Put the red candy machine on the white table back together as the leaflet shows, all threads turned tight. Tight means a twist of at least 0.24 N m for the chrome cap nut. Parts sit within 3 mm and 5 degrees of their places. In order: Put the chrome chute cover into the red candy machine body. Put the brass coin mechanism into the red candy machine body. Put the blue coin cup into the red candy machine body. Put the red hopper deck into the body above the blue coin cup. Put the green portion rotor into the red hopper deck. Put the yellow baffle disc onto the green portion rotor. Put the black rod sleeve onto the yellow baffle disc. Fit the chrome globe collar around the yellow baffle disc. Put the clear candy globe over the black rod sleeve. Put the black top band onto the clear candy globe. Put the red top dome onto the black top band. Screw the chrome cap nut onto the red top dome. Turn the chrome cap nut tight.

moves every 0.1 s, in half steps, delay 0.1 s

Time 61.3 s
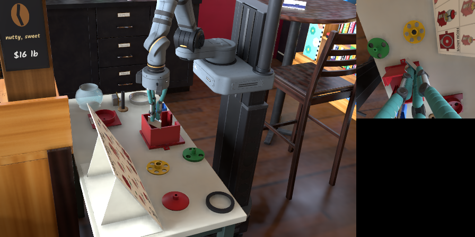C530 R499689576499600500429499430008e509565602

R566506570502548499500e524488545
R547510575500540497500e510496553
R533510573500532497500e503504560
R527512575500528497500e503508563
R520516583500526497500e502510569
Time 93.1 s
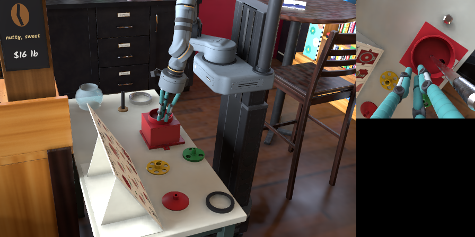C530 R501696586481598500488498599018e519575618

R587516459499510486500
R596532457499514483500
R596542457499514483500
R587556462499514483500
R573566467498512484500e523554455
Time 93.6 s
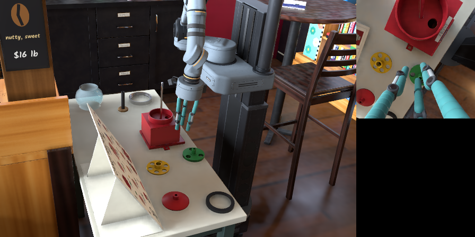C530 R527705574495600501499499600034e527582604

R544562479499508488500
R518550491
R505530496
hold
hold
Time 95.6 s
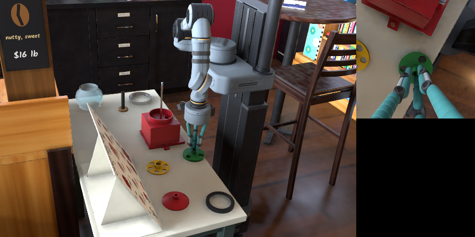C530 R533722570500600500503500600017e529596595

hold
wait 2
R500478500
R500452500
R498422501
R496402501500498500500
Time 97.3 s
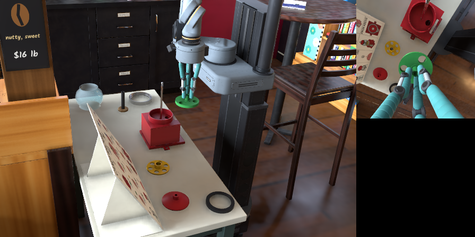C530 R516656573501600499493501600016e518562629

R419456559501496502500
R425478577501496502500
R439496589501496502500
R455506590
R474518568
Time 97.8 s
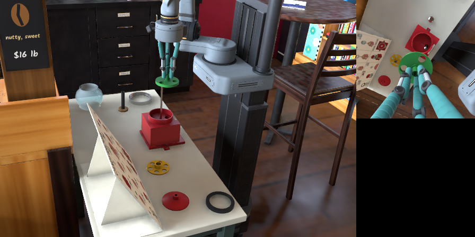C530 R500650592500600498490502599016e516559648

R487524540
R497518515
hold
hold
hold
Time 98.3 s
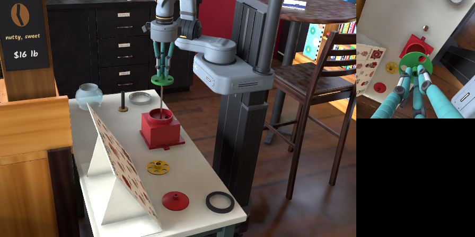C530 R497654599500600499490501599016e517559650

R498502501500498500500
R498506501
R500510503
R501512502
R500518500
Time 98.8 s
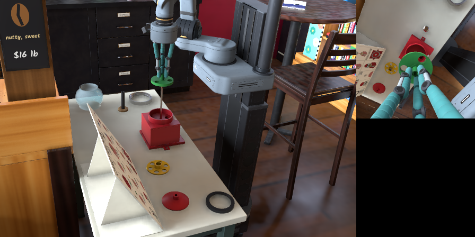C530 R497656600500600499489501599016e517559650

R500528500
R500546500
R500560500
R500566500500500500500
R500568500
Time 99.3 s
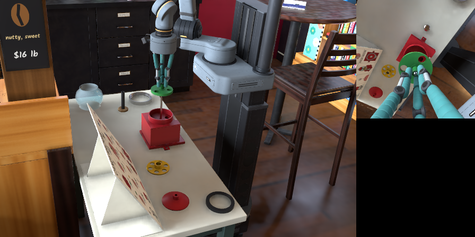C530 R497669600500600500489500599016e514561643

R500568500
R500568500e488526464
R501568502
R500566503
R500564500
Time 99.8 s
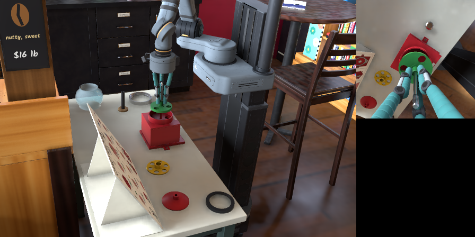C530 R497690600500600500489500599016e510568632

R500558500
R498542501
R498524501
R501508502
hold
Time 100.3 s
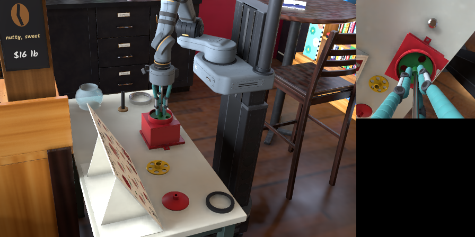C530 R497698600500600499489501599016e507573626

hold
R501506502501500502510
hold
hold
hold
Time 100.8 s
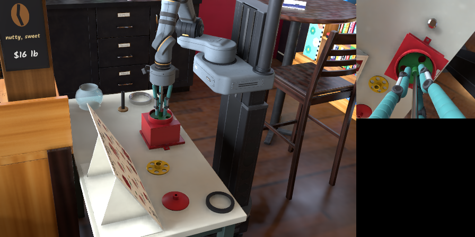C530 R497698600500600500489500599027e508573626

hold
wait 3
R500480500
R500454500
R500424500
R500404500
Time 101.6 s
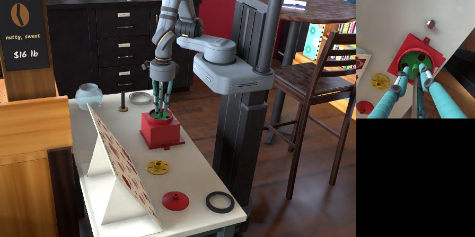C530 R497686600500600500489500599026e510568632

R499394498
R500396500502500499500
R500404500
R498418497502500499518
R485454484
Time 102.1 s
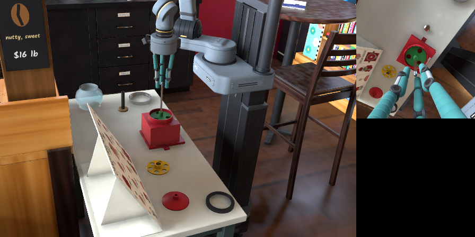C530 R497662600500600499489501599027e515560647

R471490469
R465526444
R466550423
R476566413e466544405
R485572411
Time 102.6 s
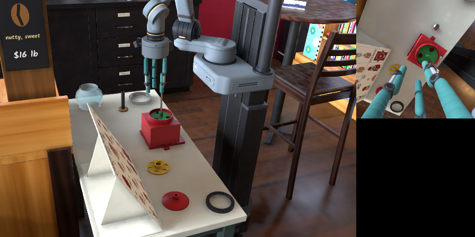C530 R489672581501600501489499599044e508566629

R495574414
R503576412
R509578413
R517580417
R523584425496502501500
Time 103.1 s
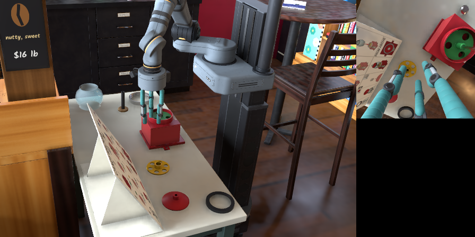C530 R491693558501600501489499599044e503581603

R529588433
R533592447
R532594463
R523578480
R512558493
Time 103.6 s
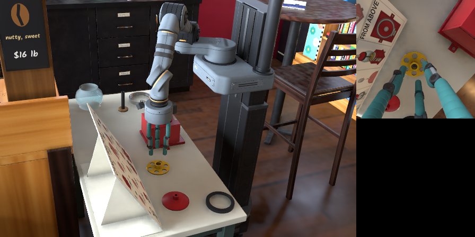C530 R497716548500600501489499599044e505598586

R503530498
hold
hold
R501500502500500500500
R500502500
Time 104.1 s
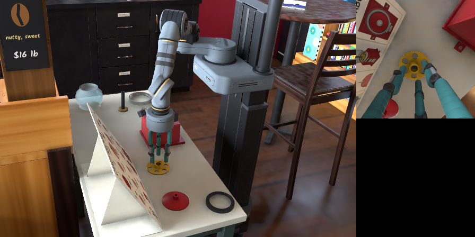C530 R498719548500600500489500599044e505601585

R499512496
R500522493501502502500
R501530494
R500530497
R500518500
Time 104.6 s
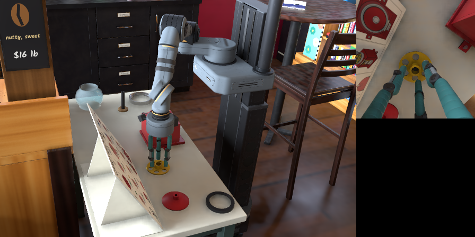C530 R498725547500600501490499600044e505605582

hold
R500500500
R500500500500500500476
hold
hold
hold
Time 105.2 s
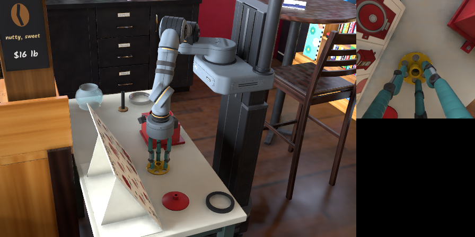C530 R498725547500600500490499600033e505606582

hold
hold
hold
R500500500500500500491
hold
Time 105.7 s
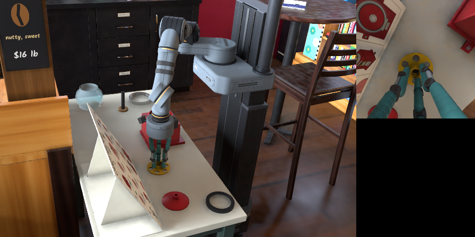C530 R498725547500600500490499600027e505606582

hold
hold
hold
R501478502
R500452503
R500422510500506500500e505444536
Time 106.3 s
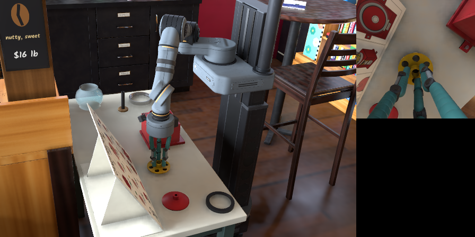C530 R498718547500600500491500600027e506602584

R500402520500510500500e506432548
R499392531502514499500e505422556
R499392538502516499500e506424564
R498396547503518500500
R498398554503520500500
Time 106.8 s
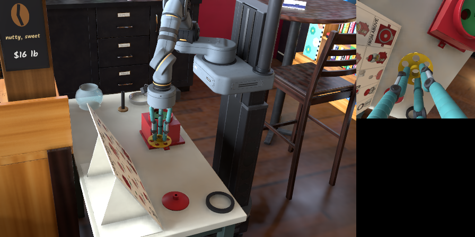C530 R497692556499600499504501600027e508582601

R499402558503522498500
R499402561503522498500
R500406566503520498500
R499408568503520500500
R499410571503522500500
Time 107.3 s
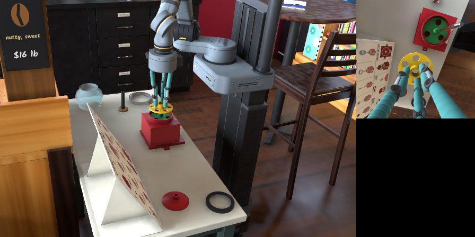C530 R497663575499600499525501597027e511566624

R500412573504520499500
R499418578503518498500
R498428580502516499500
R499456574503512500500
R499490561504508499500
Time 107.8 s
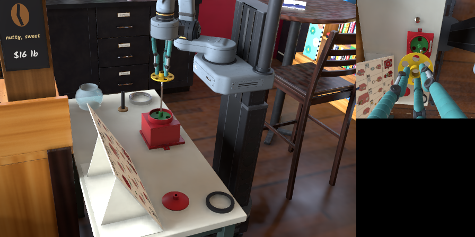C530 R497646595499600499539501592027e516558647

R499532541504506499500
R498566524502504499500
R498584511
R501588504500502500500
R500588500
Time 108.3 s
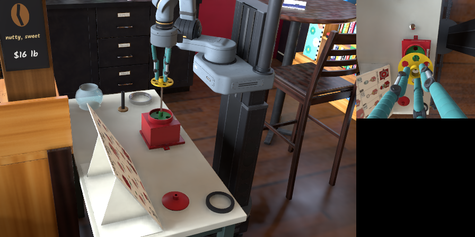C530 R497666600500600501542499591027e515560645

R500588500e488524461
R500588500
R501584502
R500572500
R499556498
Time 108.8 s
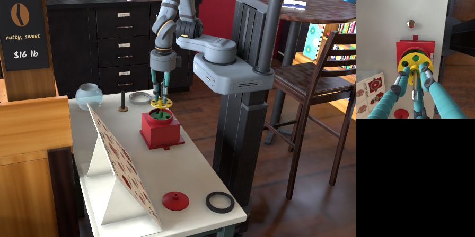C530 R497688600500600501542499591027e510567633

R500530500
hold
hold
hold
R499504498
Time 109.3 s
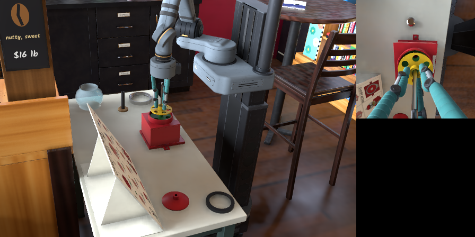C530 R497690600500600501541500591027e510569631

R498508497498498501500
R499510498
R500512500500500500500
R500520500
R499526498
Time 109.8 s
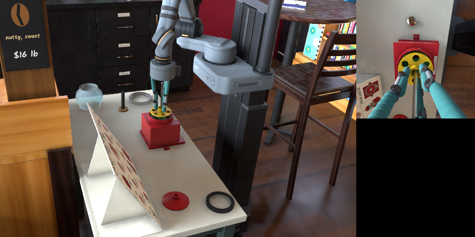C530 R497694600500600500541500591027e509570628

R500526500
R501518502
R500510503
hold
hold
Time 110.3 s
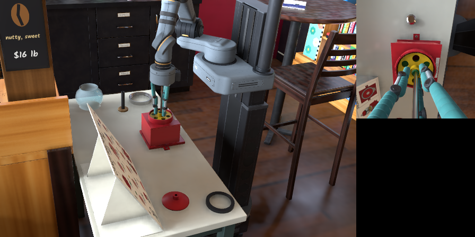C530 R497697600500600500541500591027e508573626

R500502500500500500511
hold
hold
hold
R500500500
